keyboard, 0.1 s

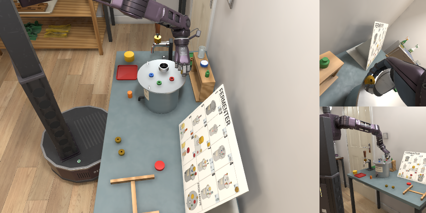R 112 780 864, -1 100 0, 9 0 -100, 18, tips 12 21 104, 21 51 106, 5 53 105, -8 34 49, -18 34 44. Base. Camera 1722, 1 76 65, 100 -1 0

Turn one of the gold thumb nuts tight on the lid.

> e4 x15
